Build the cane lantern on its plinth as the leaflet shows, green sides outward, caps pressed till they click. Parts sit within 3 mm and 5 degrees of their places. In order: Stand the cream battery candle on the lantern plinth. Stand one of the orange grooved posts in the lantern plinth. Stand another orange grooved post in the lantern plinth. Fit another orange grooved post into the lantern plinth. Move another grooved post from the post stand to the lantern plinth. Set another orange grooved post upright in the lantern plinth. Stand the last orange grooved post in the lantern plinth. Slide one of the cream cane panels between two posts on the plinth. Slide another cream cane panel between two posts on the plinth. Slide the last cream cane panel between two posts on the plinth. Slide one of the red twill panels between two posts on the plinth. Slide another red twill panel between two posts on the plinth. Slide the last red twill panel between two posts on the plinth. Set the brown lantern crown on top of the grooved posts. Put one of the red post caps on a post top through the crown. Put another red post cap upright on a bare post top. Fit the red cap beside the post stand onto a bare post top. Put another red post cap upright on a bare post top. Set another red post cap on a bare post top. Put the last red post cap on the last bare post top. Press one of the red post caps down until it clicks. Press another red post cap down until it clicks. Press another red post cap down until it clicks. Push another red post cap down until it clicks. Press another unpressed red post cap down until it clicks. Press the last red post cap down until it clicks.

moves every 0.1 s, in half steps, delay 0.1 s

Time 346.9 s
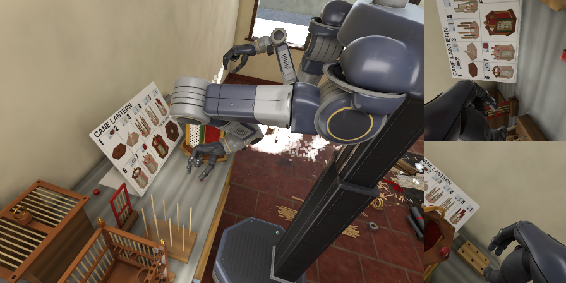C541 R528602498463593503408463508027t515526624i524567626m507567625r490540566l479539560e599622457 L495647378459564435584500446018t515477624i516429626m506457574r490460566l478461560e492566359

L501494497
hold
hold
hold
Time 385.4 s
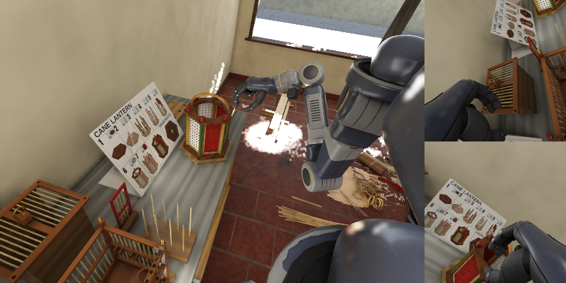C541 R533602420465593514413463533027t515526624i524567626m507567625r490540566l479539560e591622361 L410613279487599498516501401030t514475624i524431625m507430625r490460566l479461559e476591211

L498626490499526503500e519540520
L503626497499524503500e517538525
L504626498500520500500e512534528
L503622501500516500500e506528530
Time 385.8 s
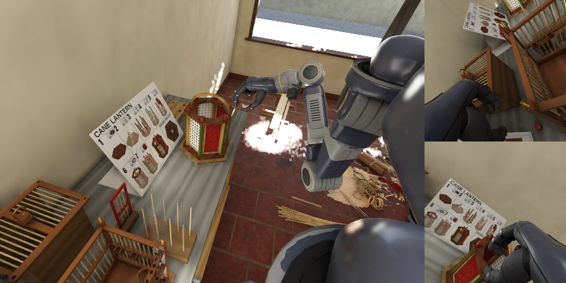C541 R533602420465593514413463533027t515526624i524567626m507567625r490540566l479539560e591622361 L410641277487599501496500400030t514475624i524431625m507430625r490460566l479461559e479599216

L502606499499512503500e501522528
L502586499499510503500
L502562499
L502538499
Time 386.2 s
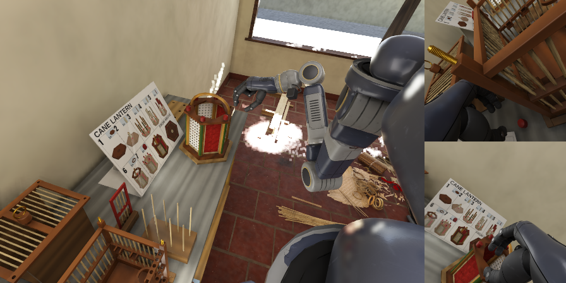C541 R533602420465593514413463533027t515526624i524567626m507567625r490540566l479539560e591622361 L410661277487599502488500401030t514475624i524431625m507430625r490460566l479461559e480602221

L504518498500500500500
L502504499
hold
hold
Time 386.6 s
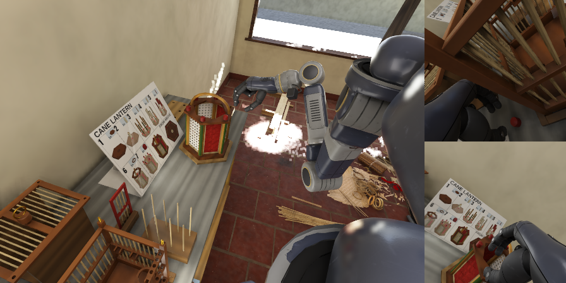C541 R533602420465593514413463533027t515526624i524567626m507567625r490540566l479539560e591622361 L410667277487599502487500401030t514475624i524431625m507430625r490460566l479461559e480604223

hold
hold
L502496499
L503496501
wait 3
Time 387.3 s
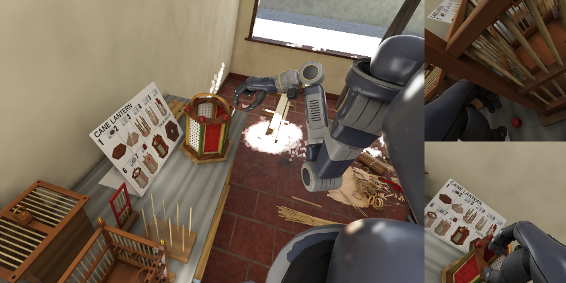C541 R533602420465593514413463533027t515526624i524567626m507567625r490540566l479539560e591622361 L410667277486599502488500401030t514475624i524431625m507430625r490460566l479461559e480604222

L502522499
L503544497t501496500i500503500m500504500
L504554498t501495500i500504500
L502552499i500504500m500504500
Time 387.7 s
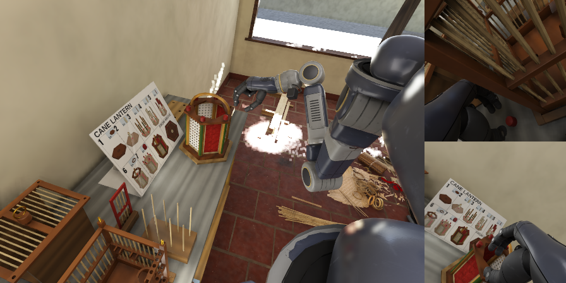C541 R533602420465593514413463533027t515526624i524567626m507567625r490540566l479539560e591622361 L410673277487599502487500401026t515473624i524432625m507432625r490460566l479461559e479605224

L502542499t500496500i500504500m500504500
L502528499t500497500i500504500m500504500
L502514499t500497500i500504500m500504500
Lt500497500i500504500m500505500
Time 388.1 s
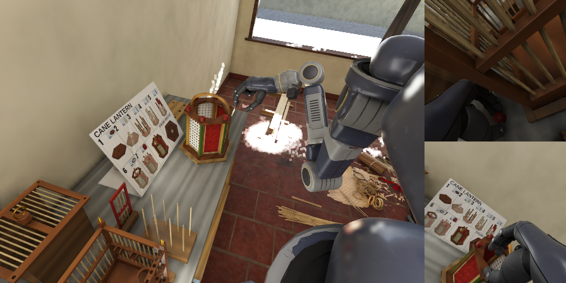C541 R533602420465593514413463533027t515526624i524567626m507567625r490540566l479539560e591622361 L410681277487599502487500401016t515469624i524437625m507437625r490460566l479461559e478606228

Lt500501500i500504500m499500500
Lt500497499i500501499m499501499
Lt500492498i499501499m500502499r500500498l500500498
Lt501490497i499501499m500504498r500500497
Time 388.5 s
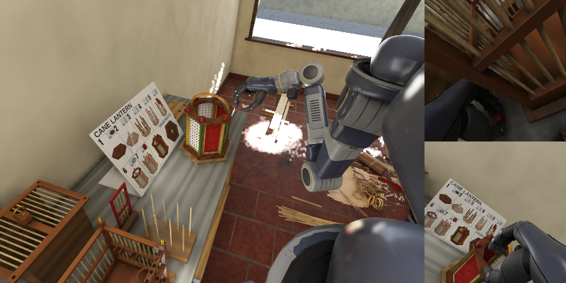C541 R533602420465593514413463533027t515526624i524567626m507567625r490540566l479539560e591622361 L410682277487599502487500401014t515469624i524440625m506439625r490460566l479461559e478606229

Lt500493498m500503499l501500497
Li500503499m500504498r500500497
L502494499i500504499r500500497l501499497
L502478499r500500497e499494487
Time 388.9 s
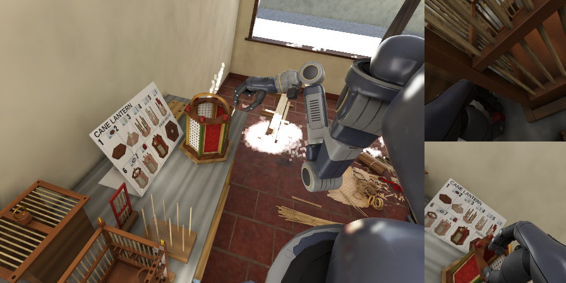C541 R533602420465593514413463533027t515526624i524567626m507567625r490540566l479539560e591622361 L410681277486599502487500401012t515467624i524439625m506439625r491460562l479461556e479606228

L504460498t500493498m500504499r500500497l500500498e502490480
L506436498r500500497l500500498e508490473
L507414495l500500498e508490468
L510396493t501492498m500505498r499499498l500499498e506484463
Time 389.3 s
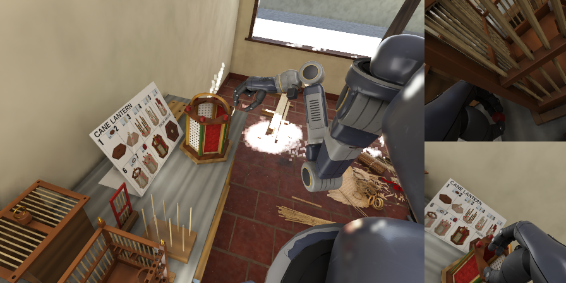C541 R533602420465593514413463533027t515526624i524567626m507567625r490540566l479539560e591622361 L410668276486599502488500401012t515467624i524440625m506439625r491460558l479460553e480604222

L512384493t501491497i499504499
L512380493l500499499
L512380493m499505498r500499499l500499499
L512378493e485462469
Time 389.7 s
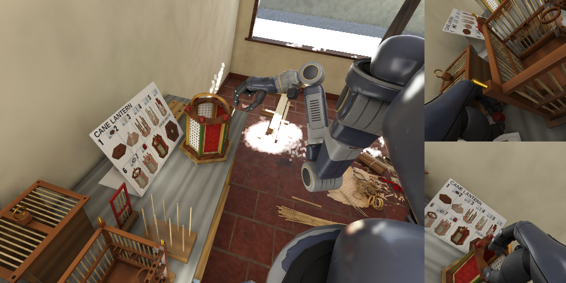C541 R533602420465593514413463533027t515526624i524567626m507567625r490540566l479539560e591622361 L413642275486599502488500401012t516466623i524440625m506439625r490459557l478459551e481599215

L514380492e481456471
L517382488r500498499e481458476
L519390490e484460478
L528416484
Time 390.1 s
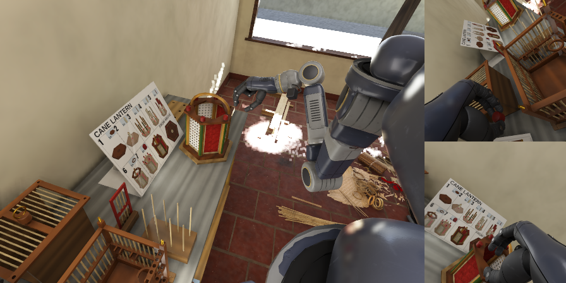C541 R533602420465593514413463533027t515526624i524567626m507567625r490540566l479539560e591622361 L415620273486599502488500401011t516466623i524440625m506439625r490458556l478459551e478592210

L533446480
L531480480
L523504484
L514510492
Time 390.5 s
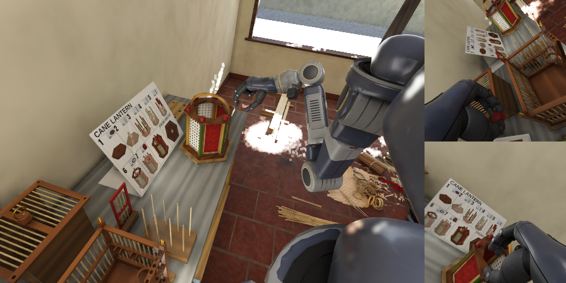C541 R533602420465593514413463533027t515526624i524567626m507567625r490540566l479539560e590622361 L421610269486599502488500401011t516466623i524440625m506439625r490457556l478459551e480589206

hold
hold
hold
hold
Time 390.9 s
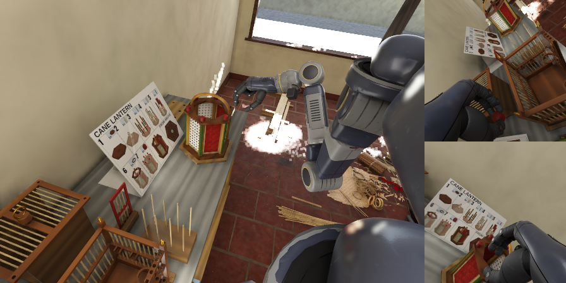C541 R533602420465593514413463533027t515526624i524567626m507567625r490540566l479539560e590622361 L422612269486599502488500401011t516466623i524440625m506439625r490457556l478459551e482591205

B500495500
L502498499 B500485500
B500473501
B500463501
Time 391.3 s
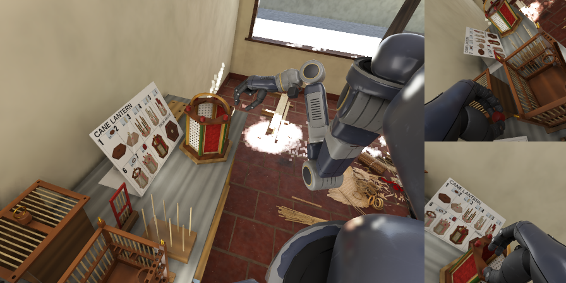C541 R535601423466593514413463533027t515526624i524567626m507567625r490540566l479539560e594622366 L425612272487599502488501401011t516466623i524440625m506439625r490457556l478459551e485591210

B500454501
B500446500
B500441501
Lt500492498i499505498m500505498 B500437501
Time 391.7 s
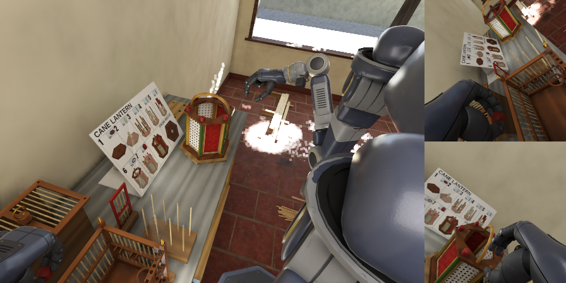C541 R549602444465593514413463533027t515526624i524567626m507567625r490540566l479539560e606622385 L438611293486599502488500401011t516466623i524440625m506439625r490457556l478459551e498591229

B499435501
B499435501
B500437501
B500440501
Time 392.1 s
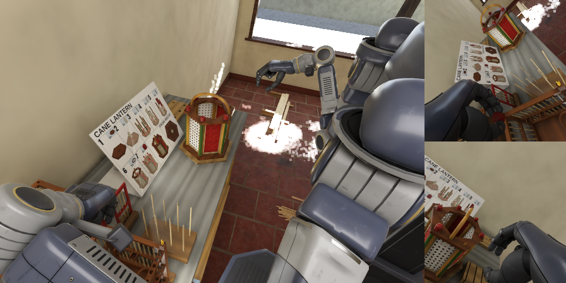C541 R564602468465593513413463533027t515526624i524567626m507567625r490540566l479539560e621622409 L454611316486599502488500401011t515467624i523440624m506440625r490457556l478459551e513591253

B500445501
B500453501
B500461500
B500471500
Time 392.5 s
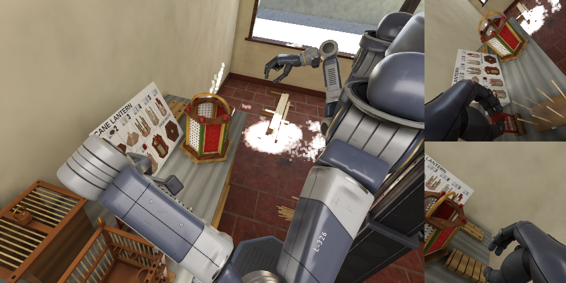C541 R574602485465593513413463533027t515526624i524567626m507567625r490540566l479539560e630622423 L465611333486599501488500401011t515467624i523440624m506440625r490457556l478459551e523591267

B500481500
B500492500
hold
hold
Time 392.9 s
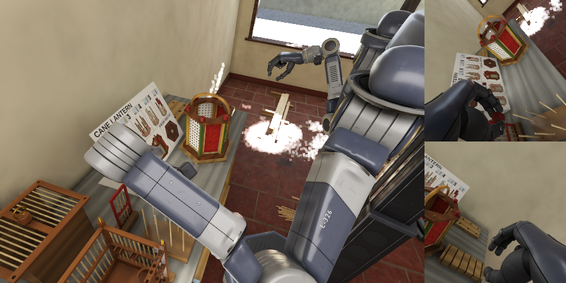C541 R578602490465593513413463533027t515526624i524567626m507567625r490540566l479539560e635622431 L468611338486599501488500401011t515467624i523440624m506440625r490457556l478459551e528591275

L512498519 B500500500
L527496549
L541494576500498500500
L550492592500496500500e485508521
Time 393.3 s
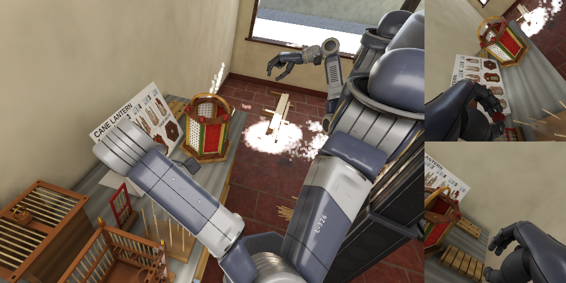C541 R577601489465593513413463533027t515526624i524567626m507567625r490540566l479539560e635622431 L471611344487599502489500401011t515467624i523440624m506440625r490457556l478459551e527592276

L554492601500496500500e477506527
L555494605500496500500e469504535
L556494607501494502500e464504543
L557494608501494502500e458500550
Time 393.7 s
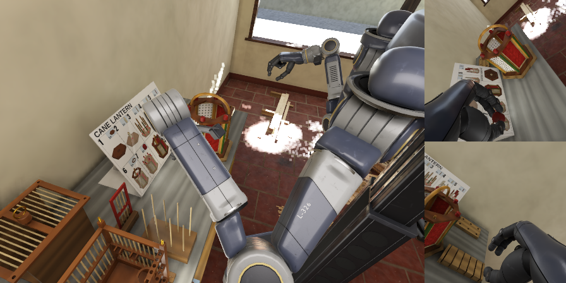C541 R577602490465593513413463533027t515526624i524567626m507567625r490540566l479539560e635622431 L484610370486599500493499400011t515467624i523440624m506440625r490457556l478459551e520593285

L558492610502494499500e453496559
L558492610502492499500e451492569
L557492608500490500500
L559494608503490501500
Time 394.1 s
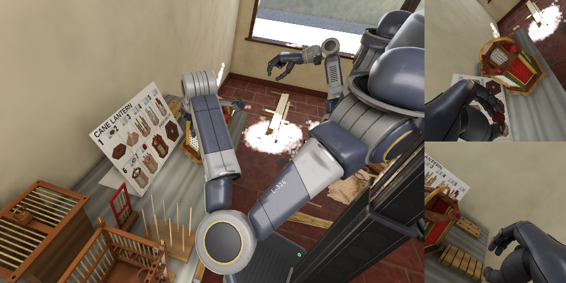C541 R578602490465593513413463533027t515526624i524567626m507567625r490540566l479539560e635622431 L496608394487599500498499400011t515467624i523440624m506440625r490457556l478459551e509591300

L559494608503492501500
L556492607500492500500e466478604
L556492607500490500500e473472609
L557494608502490499500e485476613
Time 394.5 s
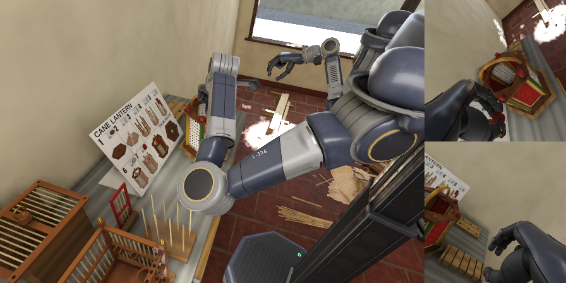C541 R578602490465593513413463533027t515526624i524567626m507567625r490540566l479539560e635622431 L508607419487599499505499400011t515467624i523440624m506440625r490457556l478459551e502587323

L557494608503492501500e496476614
L556494607503494501500e509474613
L554496607503494501500e519472611
L554500607502494499500e531474609
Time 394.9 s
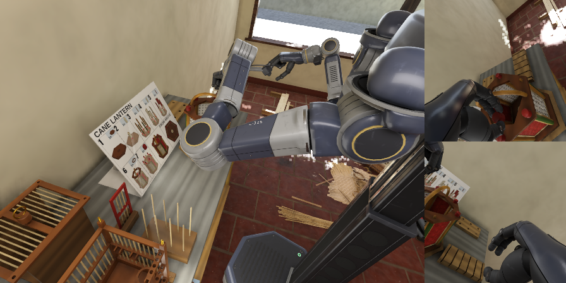C541 R578602490465593513413463533027t515526624i524567626m507567625r490540566l479539560e635622431 L520606443486599499510500401011t515467624i523440624m506440625r490457556l478459551e503581349

L552512602502496499500e540480598
L547528591503496501500e543488582
L527552554501496502500
L507566517
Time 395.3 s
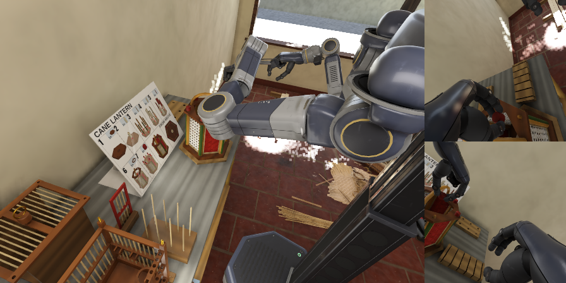C541 R578602490465593513413463533027t515526624i524567626m507567625r490540566l479539560e635622431 L530611462486599498513500401011t515467624i523440624m506440625r490457556l478459551e510578364

L497558497
L495540493
L498518496
hold
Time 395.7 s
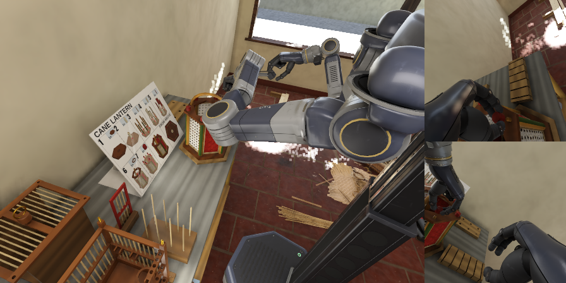C541 R577602490465593513413463533027t515526624i524567626m507567625r490540566l479539560e635622431 L530622462486599498514500401011t515467624i523440624m506440625r490457556l478459551e513583365

L501500497
hold
hold
L500498496
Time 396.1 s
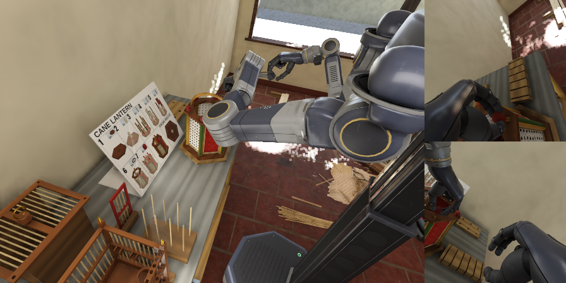C541 R578602490465593513413463533027t515526624i524567626m507567625r490540566l479539560e635622431 L530622463486599498513500401011t515467624i523440624m506440625r490457556l478459551e513583364

L500498496
L500498496
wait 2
L505506496
L507512495
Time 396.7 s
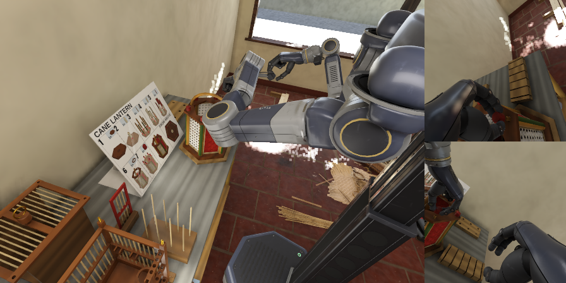C541 R578602490465593513413463533027t515526624i524567626m507567625r490540566l479539560e635622431 L530622462486599498513500401011t515467624i523440624m506440625r490457556l478459551e513583364

L505512496
L501512497t500491498i499503500
L501514497
L501514497t500493498m500504498
